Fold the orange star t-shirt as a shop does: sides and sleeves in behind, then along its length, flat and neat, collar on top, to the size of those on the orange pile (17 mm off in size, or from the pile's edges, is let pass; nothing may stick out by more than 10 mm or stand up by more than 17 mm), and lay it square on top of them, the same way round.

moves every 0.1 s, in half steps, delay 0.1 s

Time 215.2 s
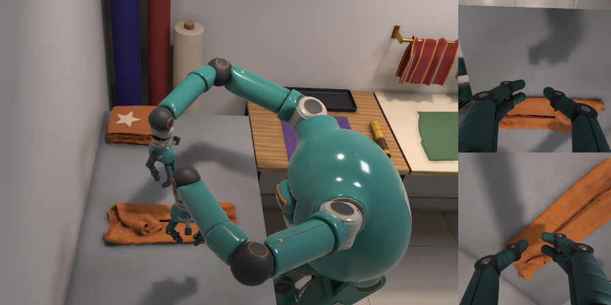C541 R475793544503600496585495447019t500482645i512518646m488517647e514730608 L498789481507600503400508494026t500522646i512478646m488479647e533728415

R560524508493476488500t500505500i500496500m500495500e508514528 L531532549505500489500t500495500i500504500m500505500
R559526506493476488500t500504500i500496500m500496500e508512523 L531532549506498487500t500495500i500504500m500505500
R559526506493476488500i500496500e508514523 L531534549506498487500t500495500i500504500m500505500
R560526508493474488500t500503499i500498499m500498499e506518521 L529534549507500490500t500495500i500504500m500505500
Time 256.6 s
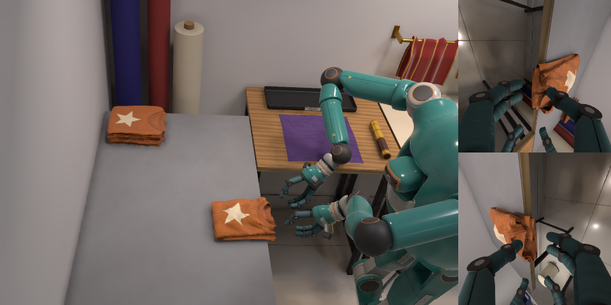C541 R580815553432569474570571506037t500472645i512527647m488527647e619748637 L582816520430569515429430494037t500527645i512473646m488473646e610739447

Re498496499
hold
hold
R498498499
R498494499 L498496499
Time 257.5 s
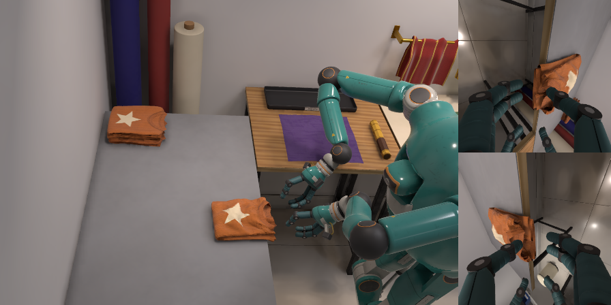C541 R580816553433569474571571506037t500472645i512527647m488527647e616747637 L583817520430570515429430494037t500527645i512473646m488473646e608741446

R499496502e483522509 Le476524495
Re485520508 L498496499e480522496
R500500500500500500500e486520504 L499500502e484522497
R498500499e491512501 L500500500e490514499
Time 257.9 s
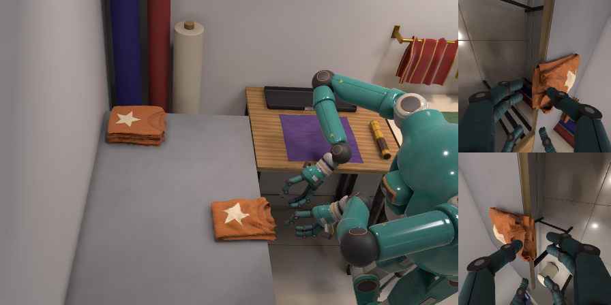C541 R580815553433569474570571506037t500472645i512527647m488527647e612752639 L582816520430570515429430494037t500527645i512473646m488473646e603747445

Re496506501 L500502500e496508499
hold
R500502500 L500502500
hold
hold
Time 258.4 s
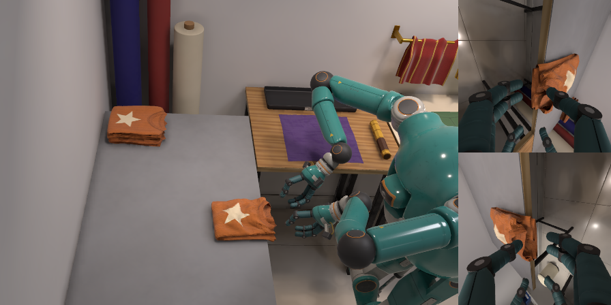C541 R580815553432569474570571506037t500472645i512527647m488527647e611754639 L582816520429569515429429494037t500527645i512473646m488473646e602749444

R494504498t500498500i500502500m500502500 L494504500t500503500i500498500m500498500
R488506498t500490500i500510500m500510500 L487506500t500511500i500489500m500490500
R486506498t500482500i500518500m500518500 L486506498t500519500i500481500m500482500
R486506498t500476500i500524500m500524500 L486506498t500524500i500476500m500476500
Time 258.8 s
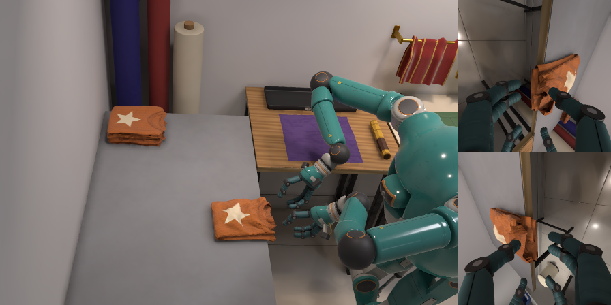C541 R578816553433569474570571506049t500466645i512532647m488532647e611754639 L581817520430569515429429494049t500534645i512467647m488468646e602749444

R486508498t500475500i500525500m500525500 L485508500t500524500i500476500m500475500
R486508498 L485508500499500502500
R486506498 L485506500
R486506498 L486506498
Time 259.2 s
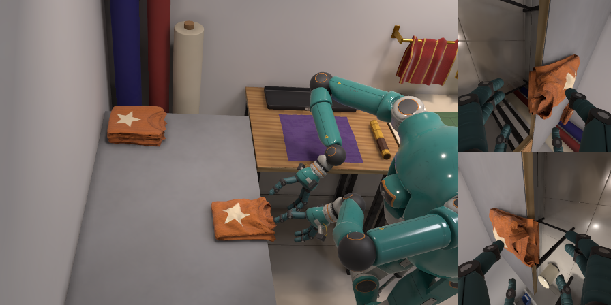C541 R575817552433569474570571506102t500440646i512559647m488559647e610754638 L577818520429569515430429495101t500560646i512442647m488441647e602749444

R486506498 L486506498
R487508496 L486506498
R487506496499500502500 L485506500e500496500
R486506498 L485506500e499496502
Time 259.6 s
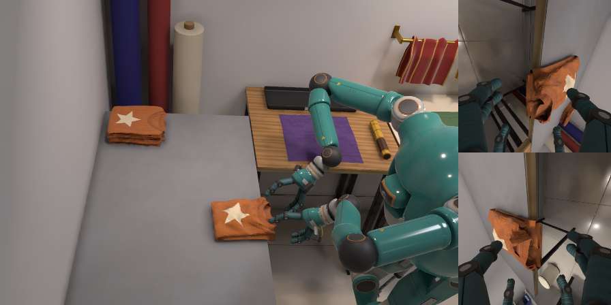C541 R572818552432569474570571506105t500438646i512560647m488560647e610755638 L574820520429569515430429494104t500561646i512440647m488440646e602750443

R485506500 L485506500
R486508498 L486506498
R486506498 L486506498499500502500
R486506498 L485506500
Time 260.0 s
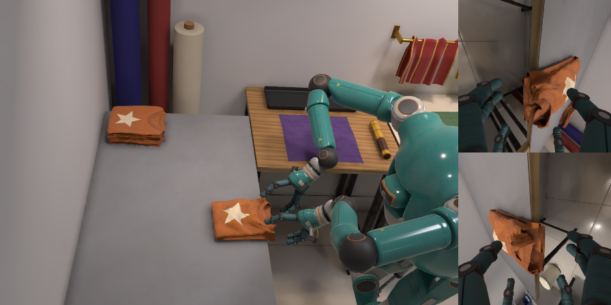C541 R569820551432568474570571505105t500438646i512560647m488560647e609756637 L571821519429569515430429494104t500561646i512440647m488440646e602750443

R486506498 L485506500
R487506496 L484504499
R480504498 L480502498
R475502499 L475500499
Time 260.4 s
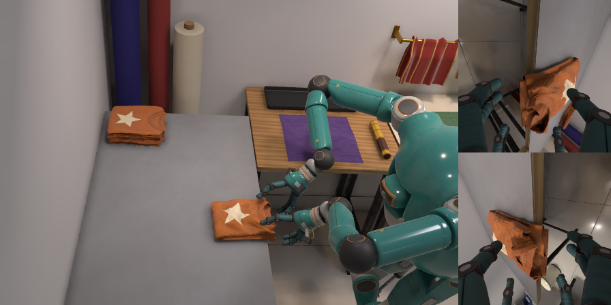C541 R565821551432568474570571505105t500438646i512560647m488560647e609756636 L567822519429568515430428495104t500561646i512440647m488440646e603750442

R473500498 L473500498e499492502
R473500498 L473500498e499490502
R471500499 L473500498e500494500
R475500499 L475502499e500498500
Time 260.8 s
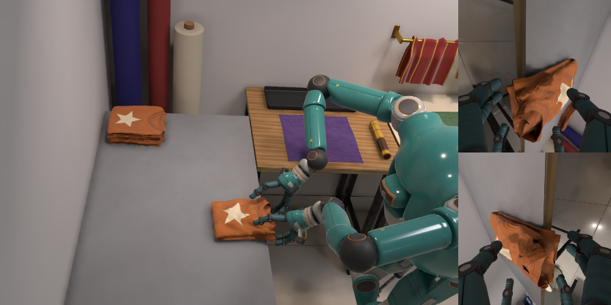C541 R559821550432568474570571505105t500438646i512560647m488560647e608755635 L562822519428568515430428495104t500561646i512440647m488440646e603749442

R485500500 L485502500
hold
R500500500
hold
L500500500
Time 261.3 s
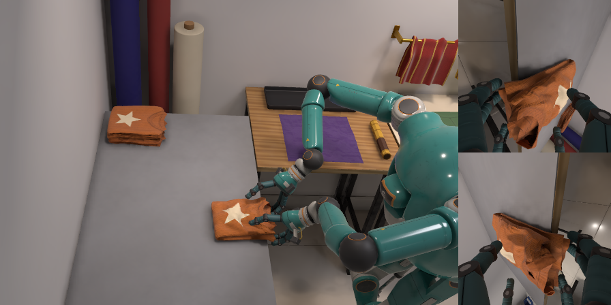C541 R557821550432568474570571505105t500438646i512560647m488560647e607755634 L559822519428568515430428495104t500561646i512440647m488440646e602749442

R498498499502500501500 L498498499
R496496499 L494496500
R496496501 L494494500
R496496501 L494494500
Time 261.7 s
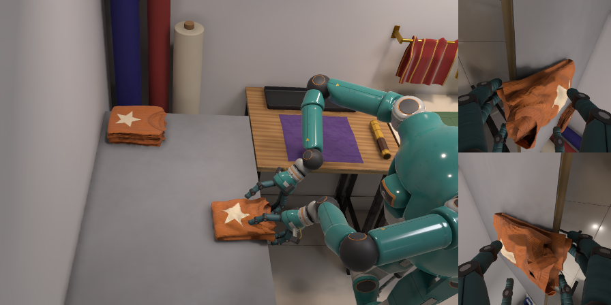C541 R556820550432568474570572506105t500438646i512560647m488560647e607754634 L558821519428568515430428495104t500561646i512440647m488440646e603748442

R496492501 L496492501
R498486499 L496488499
R498484499 L498486499
R498486499 L498484499
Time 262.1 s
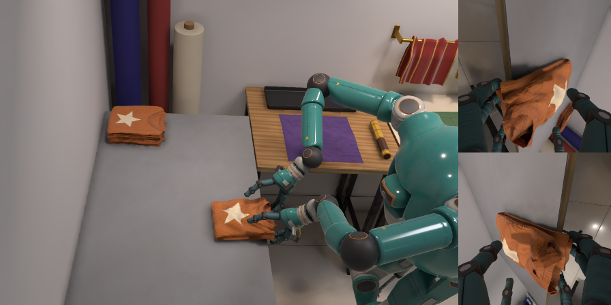C541 R555818550432568474570572506105t500438646i512560647m488560647e607753634 L557819519428568515430428494104t500561646i512440647m488440646e603747442

R498486499 L498486499
R498486501 L498486499
R496486501 L496486499
R494486500 L494486500
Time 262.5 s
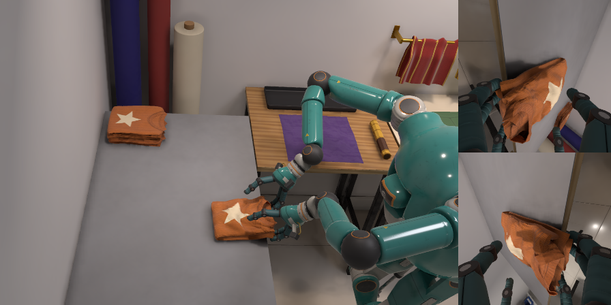C541 R555815550432568474570572506105t500438646i512560647m488560647e607751634 L557816519429568515430428494104t500561646i512440647m488440646e603745441

R492486500 L494486500e499484502
R492488500 L494488500
R492492500 L494492500
R490496499 L492494500
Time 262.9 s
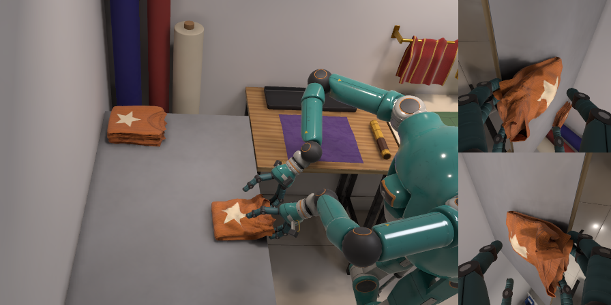C541 R553812550432568474570572506105t500438646i512560647m488560647e607749635 L555813519429568515430428494104t500561646i512440647m488440646e603742441

R490498499 L490498499
R490498499 L490498499
hold
R498500499
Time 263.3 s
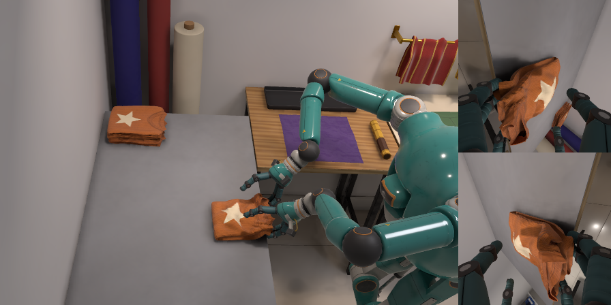C541 R551812550432568474570572506105t500438646i512560647m488560647e607748634 L554813518429568515430428494104t500561646i512440647m488440646e603742441

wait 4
R502502501t500507500i500496500m500496500 L502502501t500493500i500505500m500506500
R502504501 L504504501
R504504501i500496500m500496500 L504504501m500506500
R504504499i500496500m500495500 L504504501i500505500m500506500
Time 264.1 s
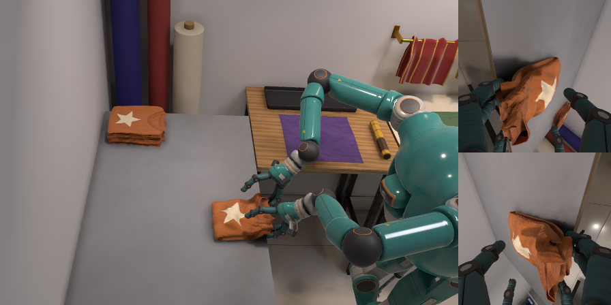C541 R551812550432568474570572506096t500444646i512557647m488557647e607749634 L554813519429568515430428494094t500556645i512444647m488444646e603742441

R504504499i500496500m500495500 L504504499i500505500m500506500
R504504499t500501500i500495500m500495500 L504506499t500499500i500505500m500506500
R504504501t500502500i500495500m500495500 Lt500497500i500505500m500506500
R502504501t500503500i500495500m500495500 L504504501t500497500i500505500m500506500
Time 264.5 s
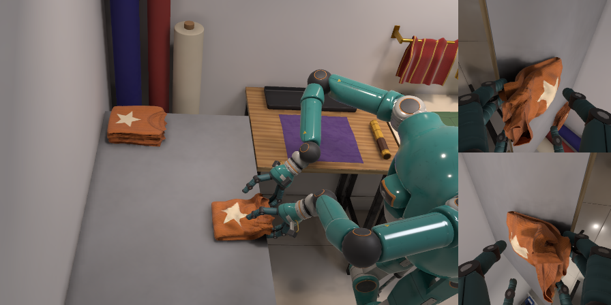C541 R552813550432568474570572506089t500445646i512552647m488552647e607749634 L555814519429568515430428494087t500554646i512449647m488451646e603743441

R502504501t500503500i500495500m500495500 L504504501t500496500i500505500m500506500
R504504501t500503500i500495500m500495500 L504504501t500496500i500505500m500505500
R504504499t500503500i500495500m500495500 L504504499t500496500i500505500m500506500
R504506501t500504500i500495500m500495500 L504504499t500496500i500505500m500505500
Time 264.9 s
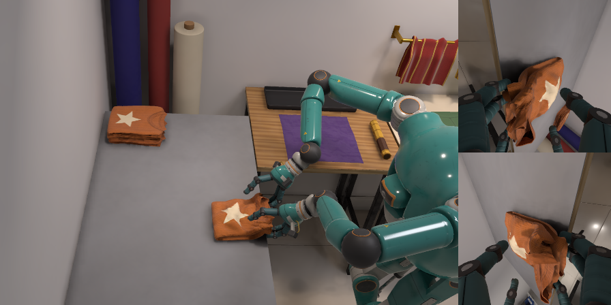C541 R553814550432568474570572506080t500449646i512546647m488546647e607750634 L556815519428568515430428494076t500550645i512455647m488457646e603744442

R504506501t500504500i500495500m500495500 L504504499t500496500i500505500m500505500
R504504501t500504500i500495500m500495500 L504504501t500496500i500505500m500505500
R504504499t500504500i500495500m500495500 L504504501t500496500i500505500m500505500
R504504499t500504500i500495500m500495500 L504504501t500495500i500505500m500505500
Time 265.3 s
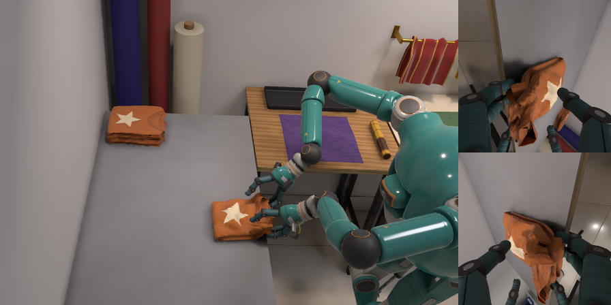C541 R554815550432568474570572506070t500453646i512541647m488541647e607751634 L557816519428568515430428494066t500545645i512461647m488463646e603744441

R504504501t500504500i500495500m500495500 L504504501t500495500i500505500m500505500
R502504501t500505500i500495500m500495500 L504504501t500495500i500505500m500505500
R502504501t500505500i500495500m500495500 L504504499t500495500i500505500m500505500
R504504499t500505500i500495500m500495500 L504504499t500495500i500505500m500505500
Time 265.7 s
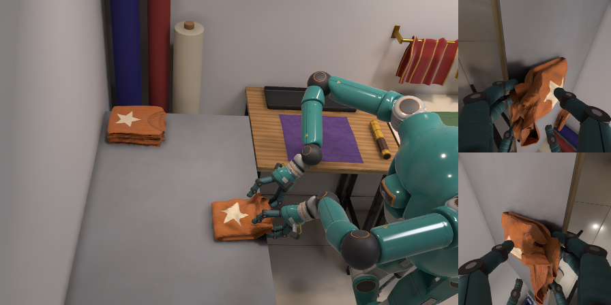C541 R555816550432568474570572506059t500459646i512535647m488535647e607751634 L558817519429568515430428494054t500539645i512466647m488468646e603745442

R504504499t500505500i500495500m500495500 L502504499t500495500i500505500m500505500
R504504501t500505500i500495500m500495500 L504504501t500495500i500505500m500505500
R504504501t500505500i500495500m500495500 L504504501t500495500i500505500m500505500
R504504501t500505500i500495500m500495500 L504504499t500495500i500505500m500505500
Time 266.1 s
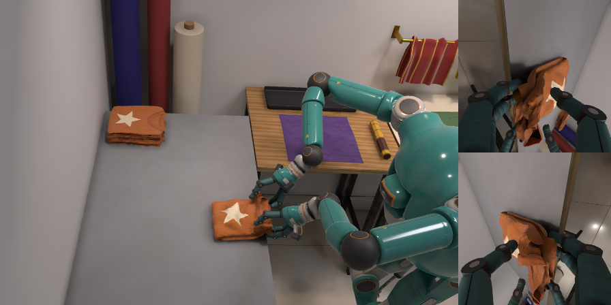C541 R556817550432568474570572506048t500465646i512530647m488530647e607752635 L558818519428568515430428495043t500533646i512472647m488474646e603746442

R504504499t500505500i500495500m500495500 L504506499t500495500i500505500m500505500
R504504499t500505500i500495500m500495500 Lt500495500i500505500m500505500e499498504
R502504501t500505500i500495500m500495500 L504504501t500495500i500505500m500505500
R502504501t500505500i500495500m500495500 L504504501t500495500i500505500m500505500
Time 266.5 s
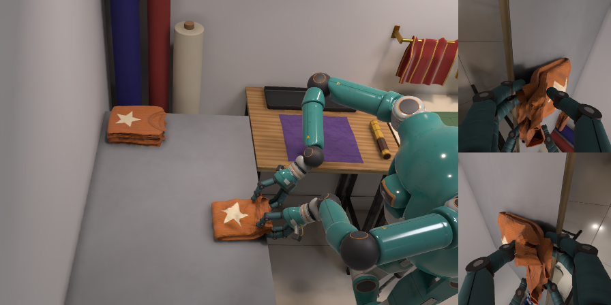C541 R556818550432568474570572506036t500471646i512524647m488524647e607753635 L559818519428568515431428494031t500527646i512478647m488480646e603746442

R504504501t500505500i500495500m500495500 L504506499t500495500i500505500m500505500
R504504499t500505500i500495500m500495500 L504504501t500495500i500505500m500505500
R504504501t500505500i500494500m500495500 L504504501t500495500i500505500m500505500
R504504501t500505500i500494500m500494500 L504504501t500495500i500505500m500505500
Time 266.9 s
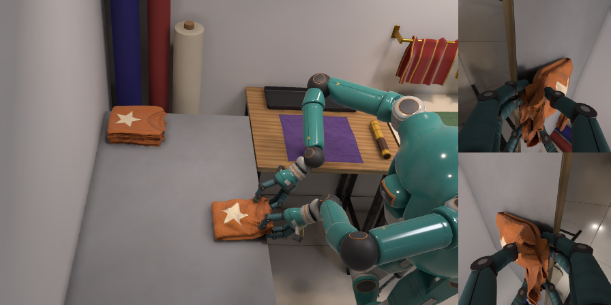C541 R557819550432568474570572506024t500477646i512518647m488518647e607753635 L560820519428568515430428494020t500521646i512484647m488485647e603747442

R504502501t500505500i500494500m500494500 L504504499t500495500i500506500m500505500
R504504499t500505500i500494500m500494500 L504504499t500495500i500506500m500505500
Rt500505500i500494500m500494500 L504504501t500494500i500506500m500506500
R504504499t500505500i500494500m500494500 L504504501t500494500i500506500m500506500
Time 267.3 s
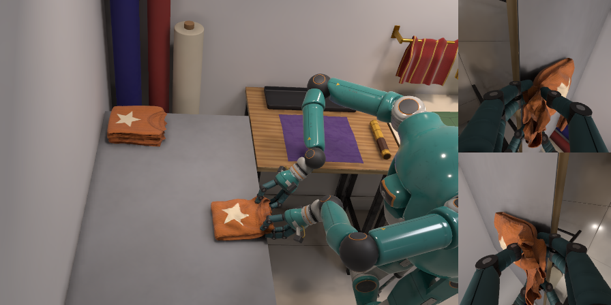C541 R558819550432568474570572506012t500482646i512511647m488512647e608754635 L561820519428568515430428495009t500516646i512490647m488490647e603748442

R504504501t500506500i500494500m500494500 L504502501t500494499i500506499m500506499
R504504501t500506499i500493499m500493499 L504504499t500493499i500507499m500507499
R502502501t500507499i500492499m500492499 Lt500497499i500507499m500508499
Rt500503499m500492499 Lt500494498i500504498m500505498
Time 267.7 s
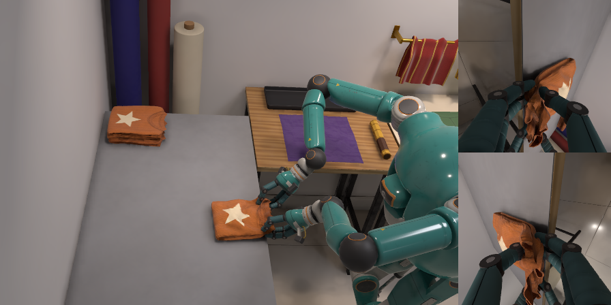C541 R559820550432568474570572506005t500485647i512507648m488508648e608755635 L562821519429568515430428495003t500514647i512493648m488493648e602749442

Rt500509497i500493497m500493497 Lt500488495i500509496m500509496
Rt500515494i500489495m500489495 Lt500482492i500512494m500512494
Rt500520491i500487493m500487493 Lt500482492m500513494
Rt500519492 Lt500482492
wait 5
R500492500 L500492500
R498486499 L498484501
R498482501 L496480501
